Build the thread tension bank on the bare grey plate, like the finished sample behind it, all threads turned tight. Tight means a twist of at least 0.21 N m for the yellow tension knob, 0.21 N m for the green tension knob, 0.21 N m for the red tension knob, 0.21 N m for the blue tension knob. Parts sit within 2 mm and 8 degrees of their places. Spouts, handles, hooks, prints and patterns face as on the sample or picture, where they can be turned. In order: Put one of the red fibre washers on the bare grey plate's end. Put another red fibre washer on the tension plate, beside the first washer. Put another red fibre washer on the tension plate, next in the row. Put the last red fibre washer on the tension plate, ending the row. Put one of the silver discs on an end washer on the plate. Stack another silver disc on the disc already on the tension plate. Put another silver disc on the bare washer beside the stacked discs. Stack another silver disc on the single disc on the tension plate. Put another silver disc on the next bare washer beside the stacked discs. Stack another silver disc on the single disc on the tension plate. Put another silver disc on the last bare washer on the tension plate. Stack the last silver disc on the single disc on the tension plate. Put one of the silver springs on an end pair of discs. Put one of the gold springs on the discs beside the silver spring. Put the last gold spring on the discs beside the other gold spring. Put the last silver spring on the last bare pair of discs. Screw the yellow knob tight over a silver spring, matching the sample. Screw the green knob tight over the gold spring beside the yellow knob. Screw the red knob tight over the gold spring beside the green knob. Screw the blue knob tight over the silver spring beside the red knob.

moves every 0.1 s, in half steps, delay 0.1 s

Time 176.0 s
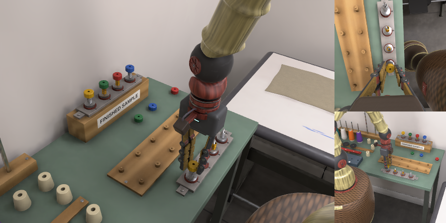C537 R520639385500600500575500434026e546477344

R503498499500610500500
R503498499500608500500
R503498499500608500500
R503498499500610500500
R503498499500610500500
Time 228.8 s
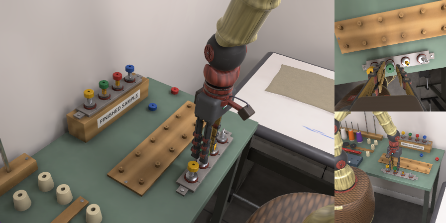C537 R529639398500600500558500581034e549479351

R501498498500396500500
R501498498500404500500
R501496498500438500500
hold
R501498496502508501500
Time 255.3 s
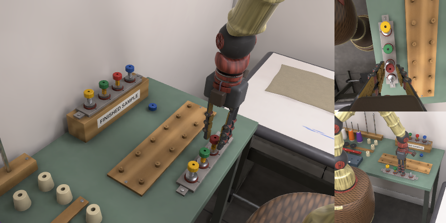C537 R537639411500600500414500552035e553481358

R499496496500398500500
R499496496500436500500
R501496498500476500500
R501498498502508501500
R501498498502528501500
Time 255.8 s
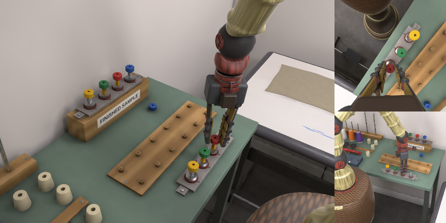C537 R537639411500600500400500495027e553481358

R501498498500550500500
R501498498500572500493
R501498498500590500500
R501498498502602501500
R500498500502608501500
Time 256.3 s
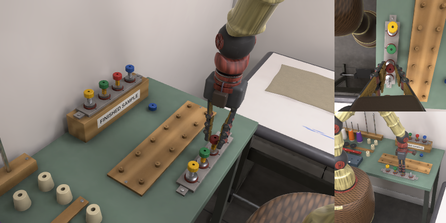C537 R537639411500600500416500555026e553481358

R500498500500610500500
R502498501500610500504
R502498501502610501500
R502498501502610501500
R502498501502610501500
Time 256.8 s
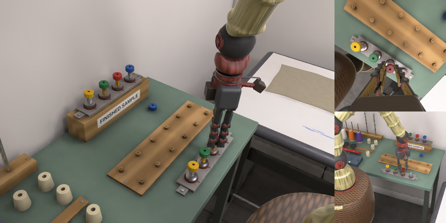C537 R537639411500600500505500600026e553481358

R503498499502610501500
R503498499502608501500
R503498499502608501500
R503498499500610500500
R503498499500610500500
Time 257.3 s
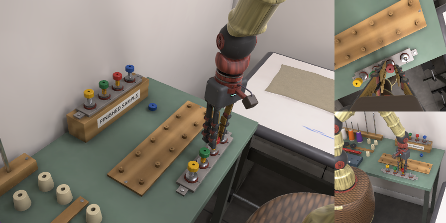C537 R537639411500600500588500547026e553481358

R503498499501610498500
R503498499501610498500
R503498499502610501500
R503498499502610501500
R503498499501610498500
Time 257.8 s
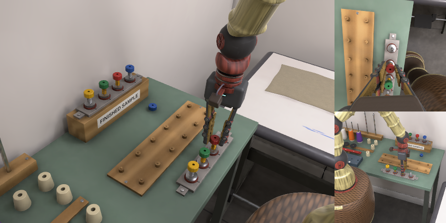C537 R537639411500600500585500447026e553481358

R503498499501610498500
R503498499500610500500
R503498497500610500500
R501498498501608498500
R501498498501608498500
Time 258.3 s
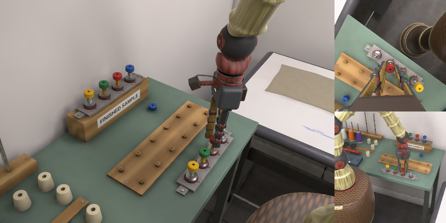C537 R537639411500600500498500400026e553481358

R501498498502610501500
R501498498502610501500
R501498498501602498510
R501498498501566498509
R501498498500526500500
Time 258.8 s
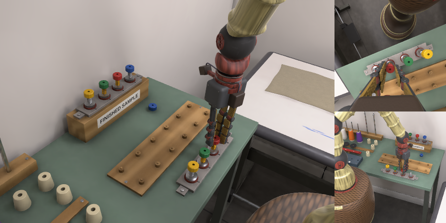C537 R537639411500600500416500445026e553481358

hold
hold
hold
R501496496
hold
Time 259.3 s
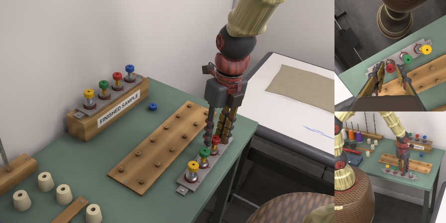C537 R537639411500600500414500450035e553481358

hold
hold
R501496498502454501500
R501496498500408500500
R501498498500394500500
R501498498500392500500
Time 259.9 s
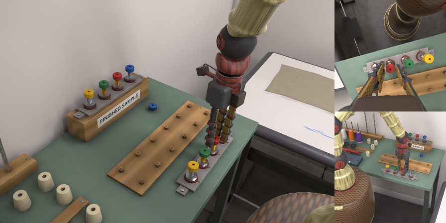C537 R537639411500600500435500424035e553481357

R503496499500390500500
R503496499500390500500
R501496498500392500500
R501496498500392500500
R501498498500390500500
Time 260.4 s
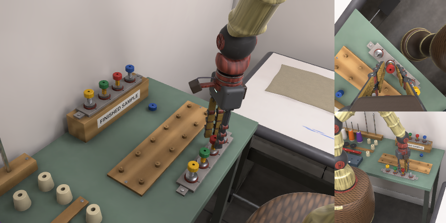C537 R537639411500600500532500405035e553481358

R501498498500390500500
R501496498500392500500
R501496498500392500500
R501496498500390500500
R501498498500390500500
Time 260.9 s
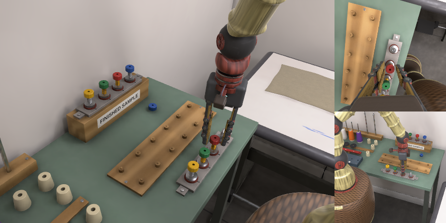C537 R537639411500600500599500489035e553481358

R501498498500392500500
R499496497500392500500
R499496497500390500500
R499496497500390500500
R501496498500392500500
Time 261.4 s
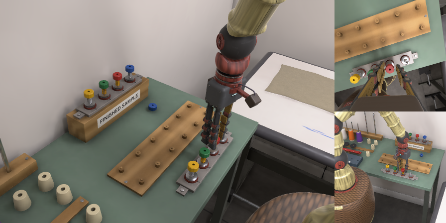C537 R537639411500600500559500580035e553481358

R501496498500392500500
R499498496500392500500
R499498496500390500500
R501496496500390500500
R501496498500392500500
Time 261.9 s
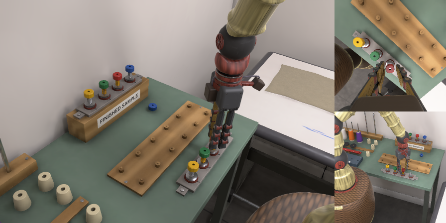C537 R537639411500600500471500596035e553481358

R501496498500392500500
R499496496500390500486
R501496496502390501500
R501498496502398501500
R501498496500436500500
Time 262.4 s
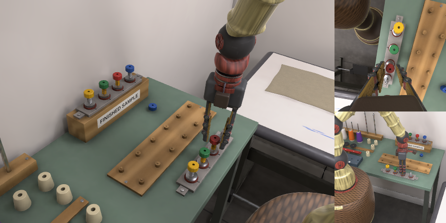C537 R537639411500600500403500524035e553481358

hold
R501496498500508500500
R501496498500528500500
R501496498500550500500
R501496498500572500493
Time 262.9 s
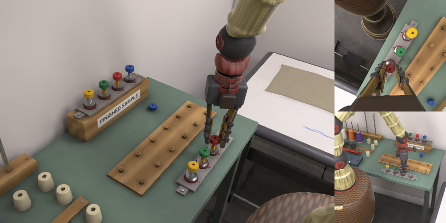C537 R537639411500600500401500510026e553481358

R501496498500590500500
R501496498500602500504
R501496498500608500500
R500496500502610501500
R500496500500610500500
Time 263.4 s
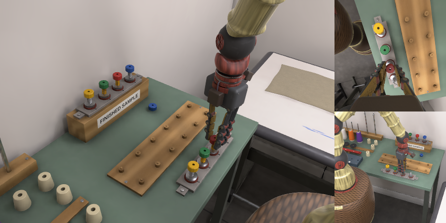C537 R537639411500600500439500579026e553481358

R500496500500610500500
R500496500502610501500
R502496501502608501500
R502496501501608498500
R502496501501610498500
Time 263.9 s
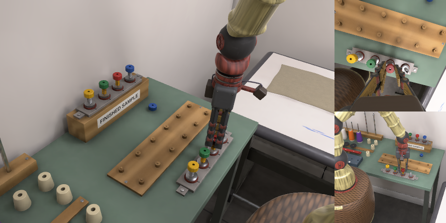C537 R537639411500600500537500593026e553481358

R502496501502610501500
R503496499502610501500
R503496499502610501500
R503496499501610498500
R503496499501608498500
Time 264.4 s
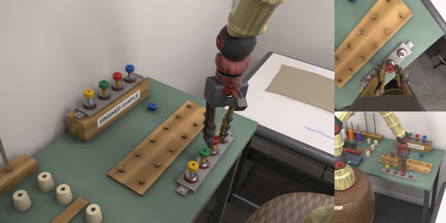C537 R537639411500600500599500515026e553481358

R503496499502608501500
R503496499502610501500
R503496499501610498500
R503496499501610498500
R503496499500610500500
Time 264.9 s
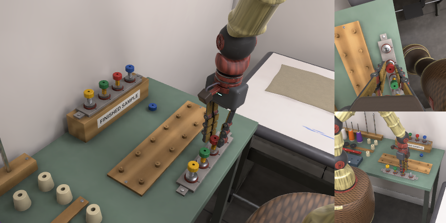C537 R537639411500600500564500423026e553481358

R503496497500608500500
R503496497501608498500
R503496497501610498500
R501496496501610498500
R501496496501610498500
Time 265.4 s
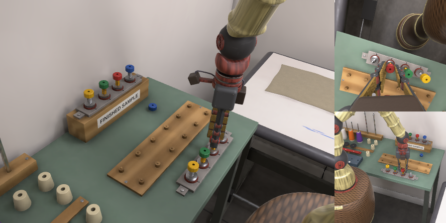C537 R537639411500600500466500406026e553481358

R501496498500602500510
R501496498502564501509
R501496498501526498500
hold
R501498496500500500500
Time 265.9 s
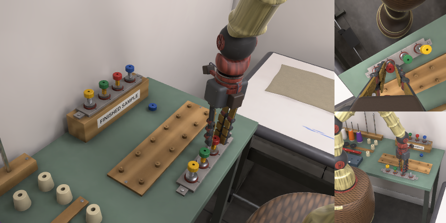C537 R537639411500600500412500452034e553481358

hold
hold
hold
hold
R501496498500456500500
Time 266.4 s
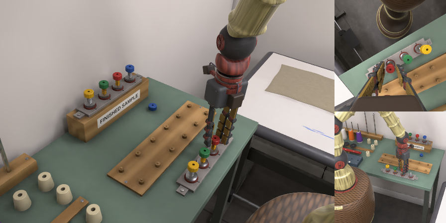C537 R537639411500600500413500451035e553481358

R501496498500412500500
R501496498500398500500
R501498498500398500500
R501498498500396500500
R501496498500396500500
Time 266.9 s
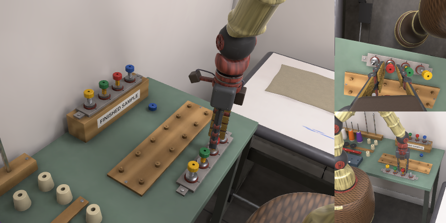C537 R537639411500600500475500403035e553481358

R503496499500396500500
R503496497500396500500
R501496498500396500500
R501496498500396500500
R501498498500396500500
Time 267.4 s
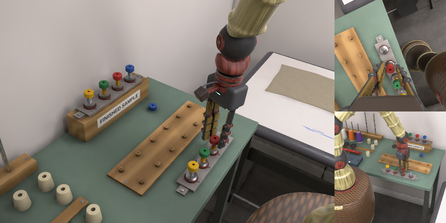C537 R537639411500600500567500426035e553481358

R501498498500396500500
R501496498500398500500
R501496498500398500500
R499496497500396500500
R499498497500396500500
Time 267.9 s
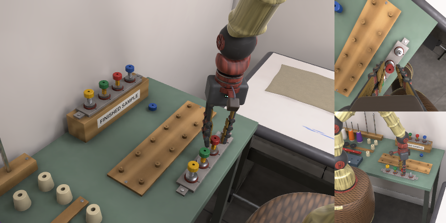C537 R537639411500600500599500515035e553481358

R501498498500396500500
R501496498500396500500
R499496497500396500500
R499496497500396500484
R501496498500396500500
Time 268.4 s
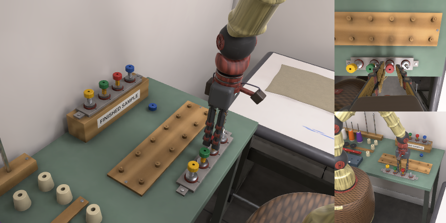C537 R537639411500600500542500591035e553481358

R501496498500404500500
R501498496500438500500
hold
R499496497500508500500
R500496500502528501500
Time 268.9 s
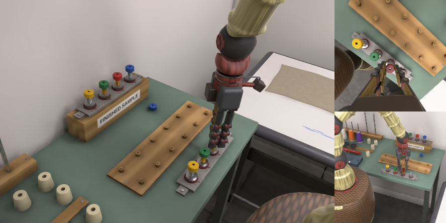C537 R537639411500600499487500599026e553481358

R500496500502552501500
R500496500500572500500
R500496500500590500490
R500496500501600498500
R500496500502606501500
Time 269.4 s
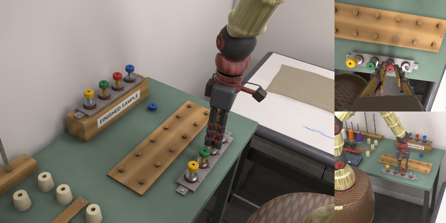C537 R537639411500600500548500588026e553481358

R500496500502606501500
R502496501502606501500
R502496501502606501500
R502496501503608499500
R502496501501608498500
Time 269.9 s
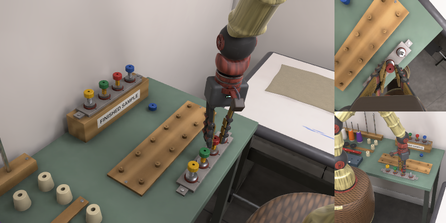C537 R537639411500600500600500508026e553481358

R502496501501606498500
R503496499503606499500
R503496499503608499500
R504496499500606500500
R503496499500596500500
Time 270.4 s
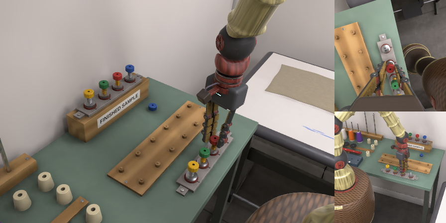C537 R537639411500600500554500416027e553481358

R503496499500586500500
R503496499503572499500
R503496497503560499500
R503496499500550500500
R503496499500540500500
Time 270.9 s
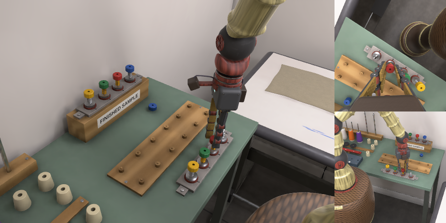C537 R537639411500600500498500400026e553481358

R503496499500530500500
R501496498500522500500
R503496499500516500500
R503496499503512499500
R503496497503508499500
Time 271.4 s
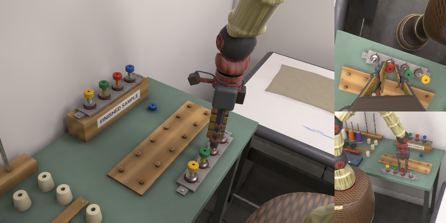C537 R537639411500600500477500403026e553481358

R503496497500504500500
hold
hold
R503496497501502498511
hold
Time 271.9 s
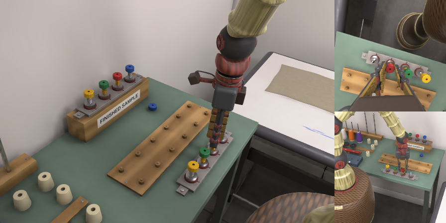C537 R537639411500600500475500403026e553481358

hold
hold
R503496497500500500500
hold
R501498498
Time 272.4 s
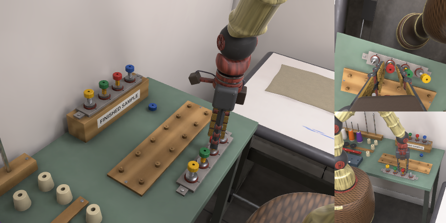C537 R537639411500600500475500403037e553481357

hold
hold
hold
R501496496500500500482
hold
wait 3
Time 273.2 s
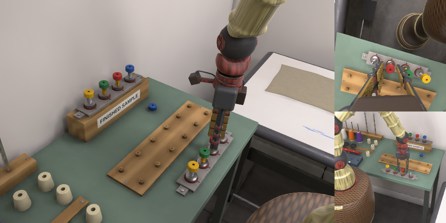C537 R537639411500600500475500403037e553481358

hold
hold
hold
hold
R501498498500500500490
R501498498500514500500
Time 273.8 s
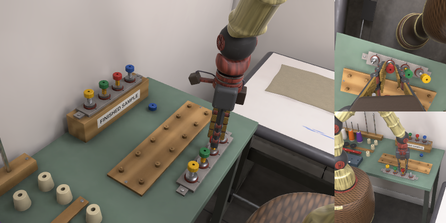C537 R537639411500600500475500403026e553481358

R499498497500540500500
R501498498500558500500
R503498497500560500500
R503498497500556500500
R506498496501548498500
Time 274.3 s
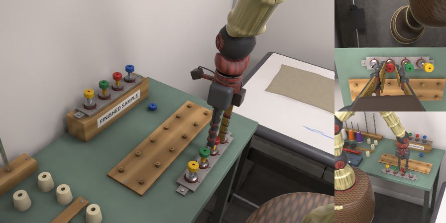C537 R536639411499600500444500417027e553481358

R503498497501538498500
R501498498501530498500
R501498498500522500500
R503496499500516500500
hold
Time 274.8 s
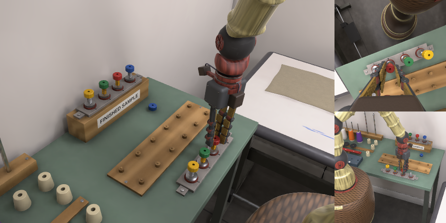C537 R537639411500600500420500440026e553481358

R503496497500506500500
hold
hold
R503496497500504500511
hold
hold
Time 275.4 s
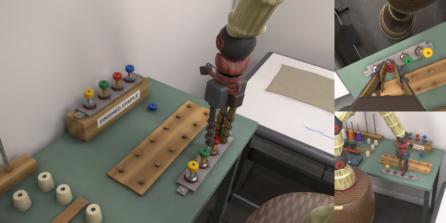C537 R537639411500600500418500443026e553481358

hold
hold
hold
hold
R499498497
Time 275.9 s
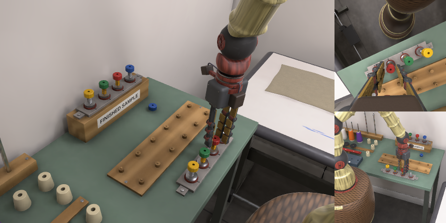C537 R537639411500600500417500444037e553481358

hold
hold
hold
R501484498
R497472501502496501503
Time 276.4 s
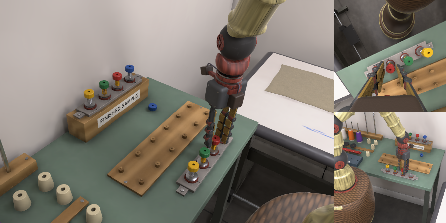C537 R537638411500600500417500444037e553481357

R487464512502476501500
R478466522500452500500
R467478535499428497500
R461490539499412497503
R460496543500406500500
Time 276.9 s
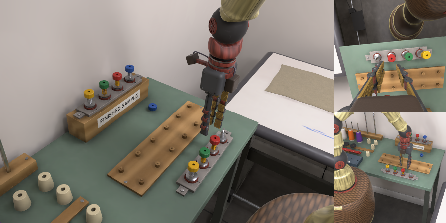C537 R531632417501600500448500415040e552479356

R462498542499404502500
R463498540499404502500
R460496541501404503500
R460498541502402501500
R460498541502402501500
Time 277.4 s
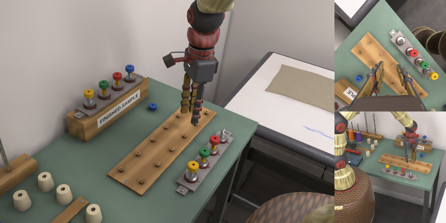C537 R519632430500600500544500410040e545485365

R460498541500404500500
R460498541500404500500
R460498541500404500500
R462496542501404503500
R462498542499404502500
